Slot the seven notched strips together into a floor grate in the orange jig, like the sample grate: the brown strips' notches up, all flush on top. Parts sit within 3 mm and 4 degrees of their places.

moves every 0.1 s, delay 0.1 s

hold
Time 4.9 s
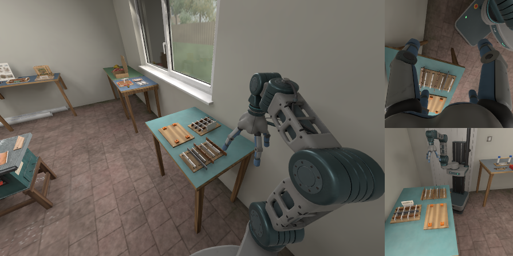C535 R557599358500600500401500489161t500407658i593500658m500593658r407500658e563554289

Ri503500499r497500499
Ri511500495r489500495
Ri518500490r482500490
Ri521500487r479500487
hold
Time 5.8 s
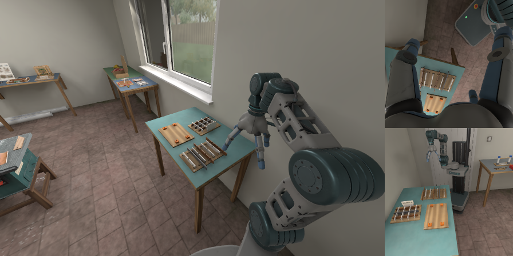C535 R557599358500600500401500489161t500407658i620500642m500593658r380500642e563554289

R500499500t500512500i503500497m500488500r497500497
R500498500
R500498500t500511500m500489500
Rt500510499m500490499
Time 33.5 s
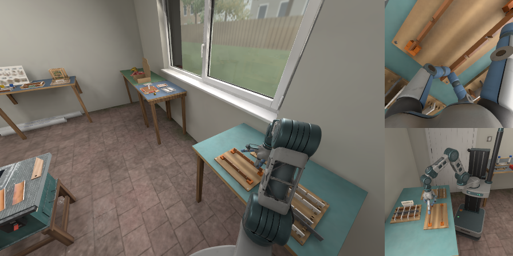C535 R599663384498600503584500555000t500492657i626500636m500508657r374500636e572562326

hold
R500501500501500500500
R500502500
R500504499501500499500
R500505500
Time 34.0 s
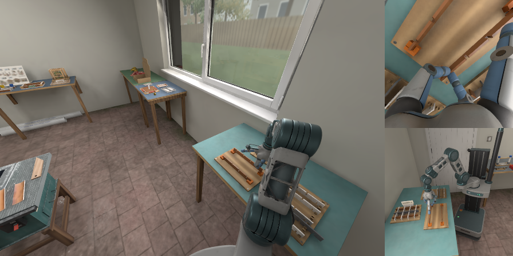C535 R599663384498600504584500555000t500492657i626500636m500508657r374500636e572562326

R499505500
R499506500
R500506500
R501506499
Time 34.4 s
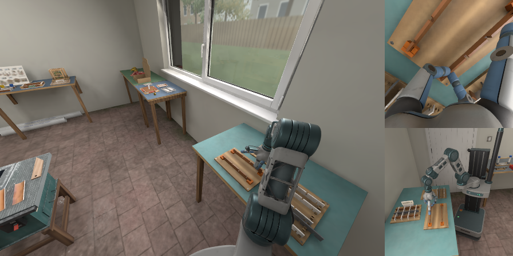C535 R598665384499600504583498555000t500492657i626500636m500508657r374500636e572562327

R500505500
R500505500
R500504500
hold
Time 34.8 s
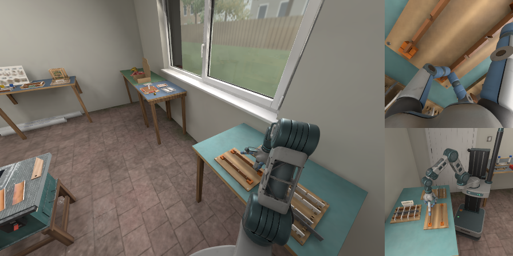C535 R598668384499600504584499555000t500492657i626500636m500508657r374500636e572563328

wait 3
Rt500512493m500480487
Rt500501499m500498499
Rt500498500m500502500
Rt500496500m500504500
hold
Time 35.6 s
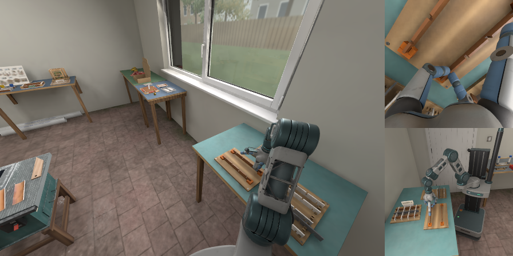C535 R598668384499600504584498555000t500490657i626500636m500509657r374500636e572563328

hold
Rt500498500i499500501m500502500r500500501
Rm500502500r501500501
R500496500
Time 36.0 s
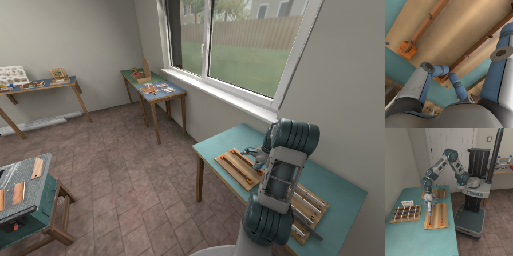C535 R599668384499600504584499555008t500487657i626500636m500513657r374500636e573563328

R501489499i499500501r501500501
R506483494t500499501r501500501
R515480483
R525482471m500501500
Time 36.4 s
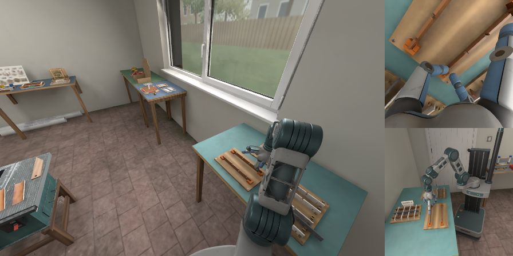C535 R600663382499600504583498555010t500485657i625500637m500514657r376500637e572561325

R534487460499500500500
R539493454498500500500
R541497452498500500500
R541499452498500500500
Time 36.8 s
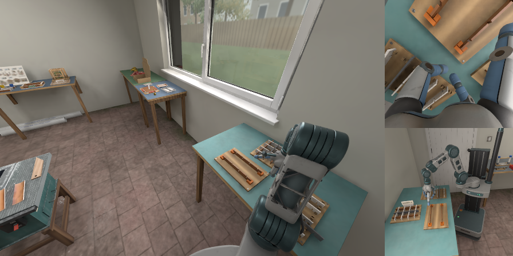C535 R615658365499600503583499555011t500485658i625500638m500515657r376500638e576558314

R541500451498500499500
R539501455498501499500
R532503461
R524506472499500500500
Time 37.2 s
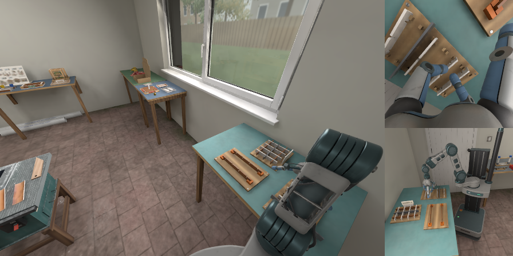C535 R632658345500600501584500555011t500485658i625500638m500515657r376500638e583557305

R515509483
R507509492e509502497
R502505497
hold
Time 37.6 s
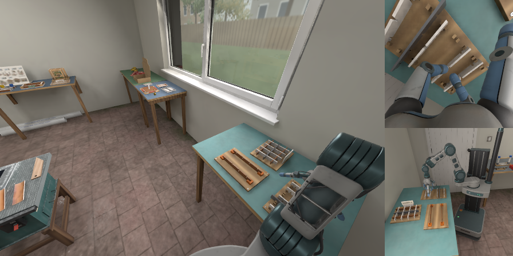C535 R637662338500600500583500555011t500485658i625500638m500515657r376500638e588558302

hold
hold
hold
R500506501499500500500
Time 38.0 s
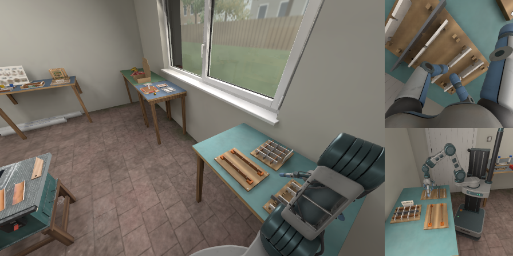C535 R637662339500600500584500555011t500485658i625500638m500515657r376500638e588558302

R499512501
R499515501
R500514500
R500510499
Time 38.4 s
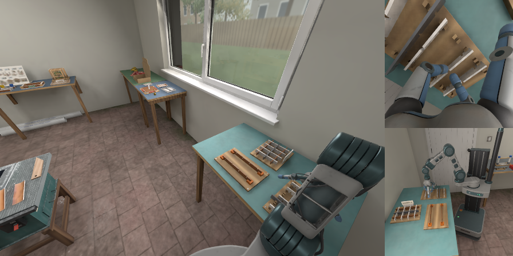C535 R637667339500600499584501555011t500485658i625500638m500515657r376500638e590559304

R500506500
R500503500
hold
R500500500
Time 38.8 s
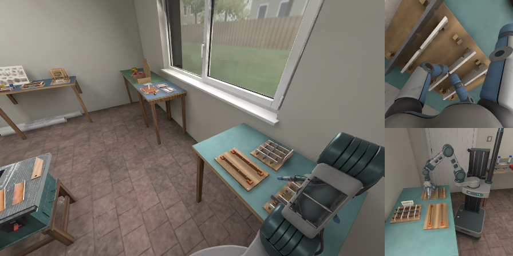C535 R637669339500600499584501555011t500485658i625500638m500515657r376500638e591560305

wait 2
Rt500505500m500496501
hold
Rt500506500m500495500
Rt500506500m500494500
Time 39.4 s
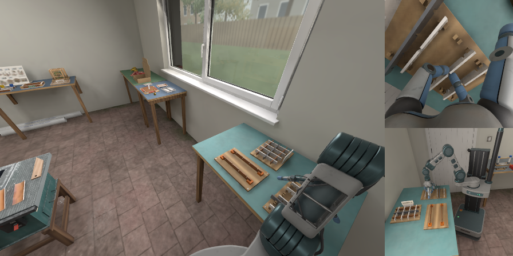C535 R637669339500600500584500555004t500489658i625500638m500512658r376500638e591560305

R500496500t500503499
R499489500t500507495i497500503m500488493r503500503
R494481505t500514490i493500506m500477484r506500505
R486476514500499499500t500519486m500470477r507500506
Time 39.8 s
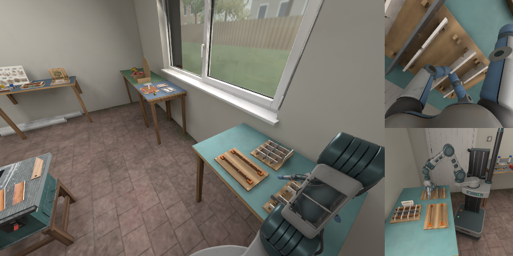C535 R637667339500600500584500555001t500491658i624500638m500510659r376500638e590559304

R476477525500493500500t500518488i493500506m500472479r507500505
R466483535500484500500t500518489i493500505m500472480r507500505
R461490540500476500500i493500505r507500505
R460494541500472500500i493500505r507500505
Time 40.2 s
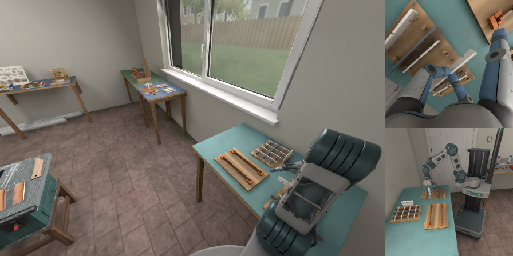C535 R625658351501600500574500567000t500492656i615500646m500509657r385500645e582557305

R460496541500472500500i493500505r507500505
R460497540500472501500i493500505r507500505
R460498541500471501500i493500504r507500504
R460499540500471500500i496500502r508500504
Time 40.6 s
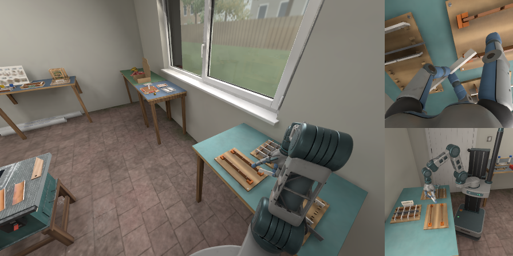C535 R609656368500600500540500592000t500492656i607500651m500509657r393500651e575558312

R460499540500472500500
R459500541500472500500i497500501r506500503
R460501541500471501500i496500502
R460501541501471501500
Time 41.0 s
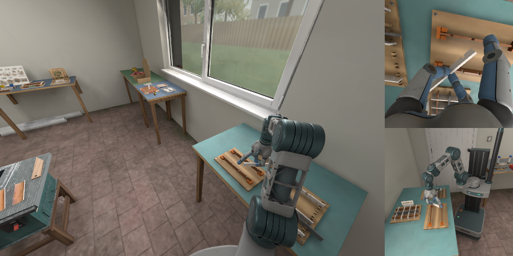C535 R591656385500600499499501600000t500492656i603500653m500509657r400500655e570560323

R460501541501472500500i495500502
R460502541501472500500
R462504538500475500500
R467506533500482500500
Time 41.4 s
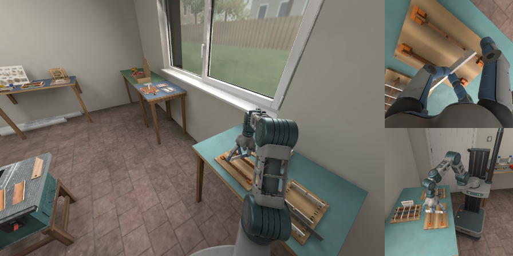C535 R574657403500600500458500591000t500492656i597500656m500509657r402500656e564565335

R476508524501489500500
R487511514501495500500
R495509506
hold
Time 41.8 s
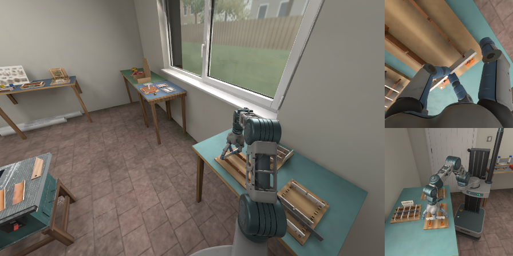C535 R566661412500600499445501583000t500492656i597500656m500509657r402500656e558571344

hold
hold
hold
hold
R501502499502500501500
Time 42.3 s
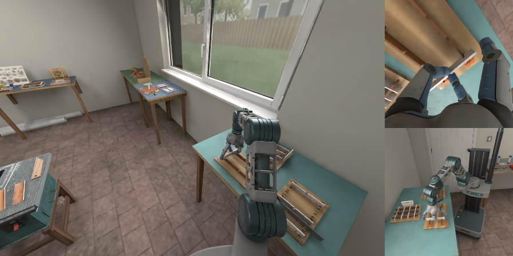C535 R565661412500600500445500584000t500492656i597500656m500509657r402500656e558571344

R501504499504500502500
R500505499504500503500
R499505500
R500506500
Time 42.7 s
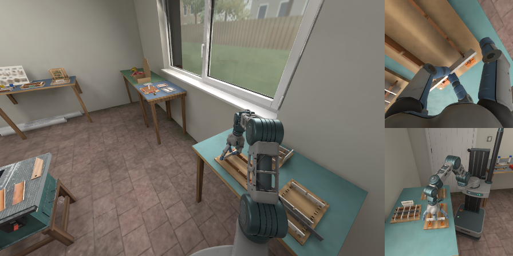C535 R565662412498600504445496584000t500492656i597500656m500509657r402500656e560570343

R500506500
R500506499
R500505500
R500505500
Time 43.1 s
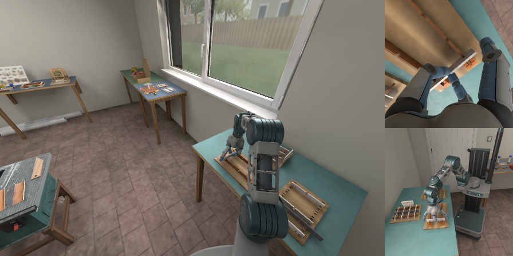C535 R565665412497600504445495584000t500492656i597500656m500509657r402500656e560570343

R500505500
R500506500
R500506500
R500506500
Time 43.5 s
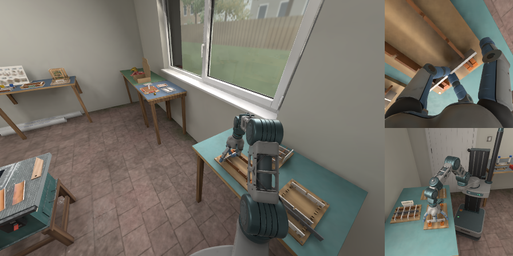C535 R565667412497600504445495584000t500492656i597500656m500509657r402500656e560571344

R500504500
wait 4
R500500500
hold
hold
hold
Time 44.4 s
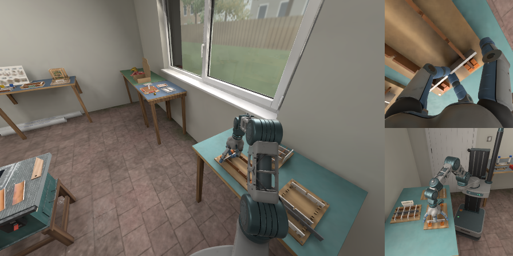C535 R565669412497600504445495584000t500491657i597500656m500510657r402500656e560572345

Rt500513492m500478485
Rt500505498m500492496
Rt500499500m500501500
Rt500497500m500503500
Rt500496500m500504500
hold
Rt500498500i502500499r498500499
Rt500498500i513500493r487500493
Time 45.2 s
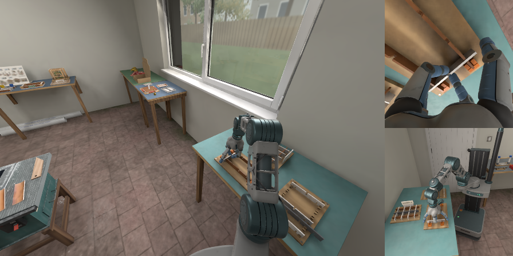C535 R565669412497600504445495584007t500488657i597500656m500513657r402500656e560572345

R500499500i515500492m500501500r485500491
R500493499t500498501i519500489r485500491
R502487496i513500491r486500490
R506483485500502500500i512500490r489500492
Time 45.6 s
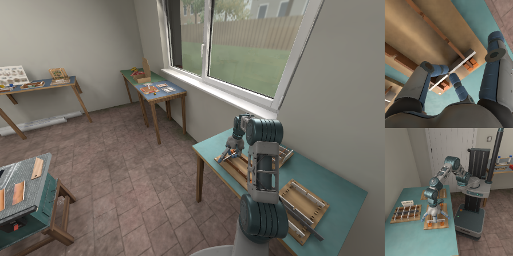C535 R565667411497600504445495584010t500486657i614500647m500514658r388500647e560571344

R512482472500506500500i508500493r491500492
R517486459500514500500r494500495
R520491451499522500500
R520494449498527500500
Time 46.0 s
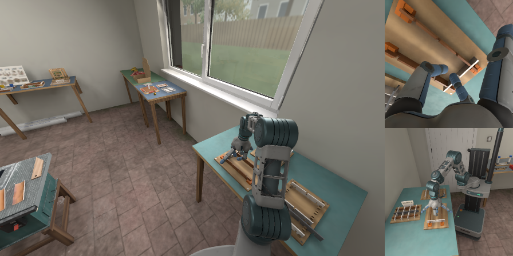C535 R570661401498600505454494589011t500485658i623500639m500515658r378500640e562564333

R520496449498528500500
R521498448498528500500
R522498448498528500500
R521498448498528500500
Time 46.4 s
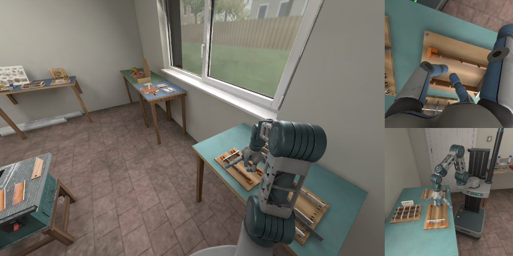C535 R580659376500600504498496600011t500485658i624500639m500515658r376500638e563557316

R521499449498528500500
R521500448498528500500
R521500448498528501500
R521500448498528501500
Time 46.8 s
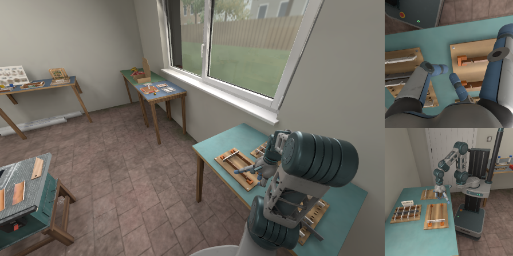C535 R589659354501600502538497592011t500485658i624500639m500515658r376500638e563554300

R521500450499527501500
R518500457499523500500e496502473
R514501465498518500500e503502476
R513501470498516500500e518501470
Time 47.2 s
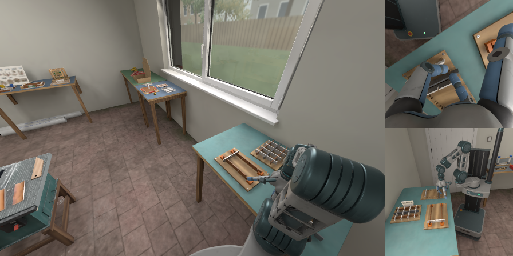C535 R596659336501600502567498574011t500485658i624500639m500515658r376500638e560554286

R514502468499515501500e528500462
R515502465500513501500e527499461
R511504471500509500500e520499471
R507507482500504500500e515498484
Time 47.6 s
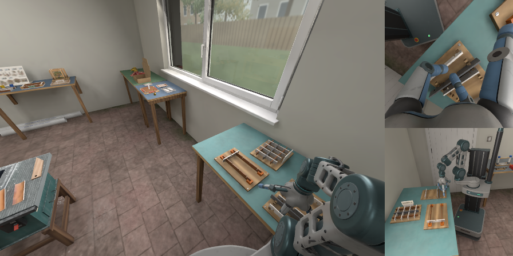C535 R602660321500600500583500556011t500485658i624500639m500515658r376500638e569555272

R504507491e510499494
hold
R500500499
hold
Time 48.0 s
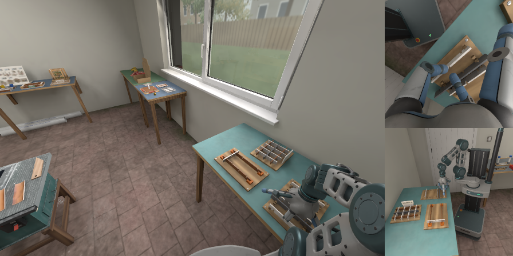C535 R604662317500600500584500555011t500485658i624500639m500515658r376500638e573554267

hold
hold
R499501501
R499506500
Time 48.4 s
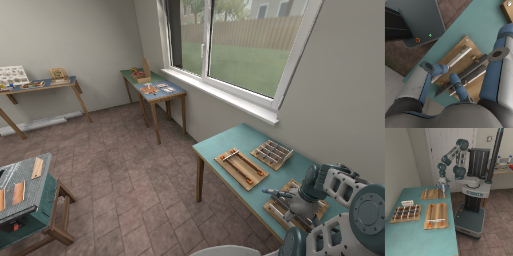C535 R604662317500600500584500555011t500485658i624500639m500515658r376500638e573554267

R499512500e510499506
R500515500500501500500e513499508
R500514500e512500508
R499510500500500500500e508500506
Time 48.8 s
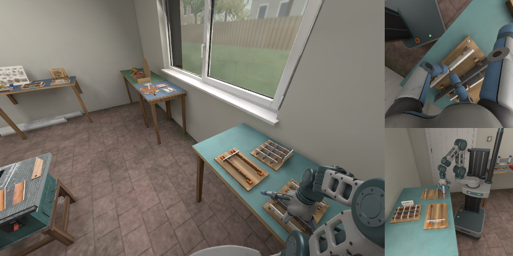C535 R604667317500600500584500554011t500485658i624500639m500515658r376500638e576554270

R499506500e505500503
R500503500
hold
hold
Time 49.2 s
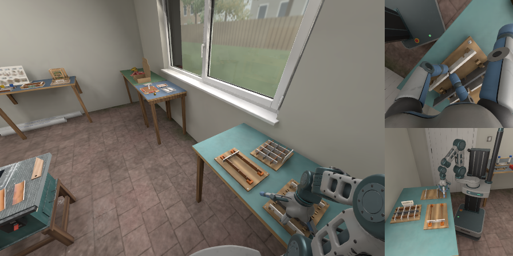C535 R604669317500600500584500554011t500485658i624500639m500515658r376500638e579554271

Rt500505500m500495500
hold
Rt500506500m500495500
Rt500506500m500495500
Rt500504498m500494497
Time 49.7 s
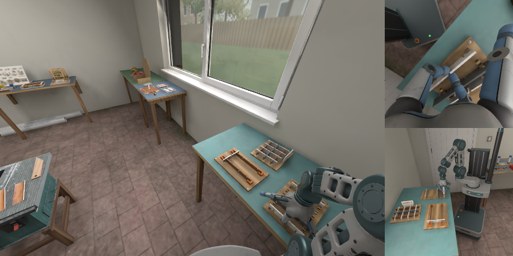C535 R604669317500600500584500554002t500490658i624500639m500511658r376500638e579554271

Rt500510493i498500502m500482489r503500503
Rt500517488i494500505m500472480r506500506
Rt500519487i493500506m500471479r507500506
R500499500i493500506r507500506
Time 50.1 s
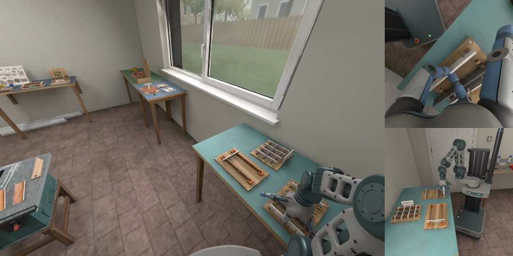C535 R604669317500600500584500554000t500491657i620500641m500509657r380500641e579554271

R500493500i493500505r507500506
R499485502i493500505r507500505e499500487
R496478511500499500500t500518489i493500505r506500504e501500488
R492475522500496500500i493500505r504500503e501500497
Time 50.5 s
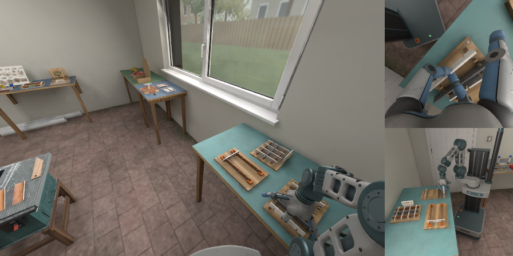C535 R603665318500600500584500555000t500492657i612500648m500508657r388500648e578554269

R487480536500488500500i493500505r506500504
R483487545500479500500
R483492548500474500500i499500500r502500501
R483495546500472500500i503500498r501500500
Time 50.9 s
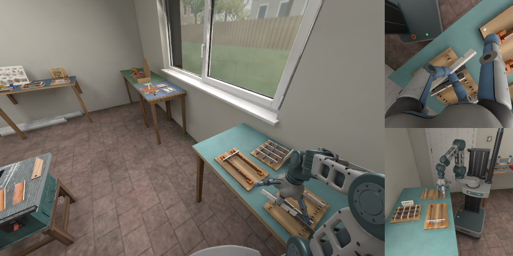C535 R597657333500600500570500571000t500492657i605500653m500508657r393500652e579554273

R483497545500472500500i503500498r501500500
R483498546500472500500i498500501r503500502
R483498546501472500500i498500501r505500503
R483499545501472501500
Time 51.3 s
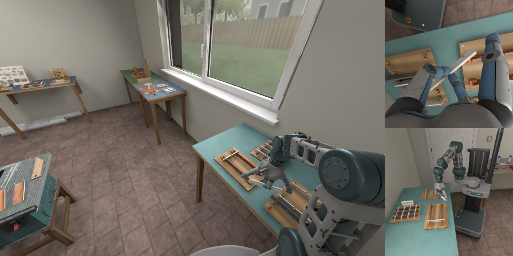C535 R590656353500600499535501594000t500492657i606500652m500508657r395500652e579556289

R483500545501472500500i498500501r502500501
R484500546500472500500i497500501r501500500
R483500546500472500500
R483501546501472500500i497500502r502500501
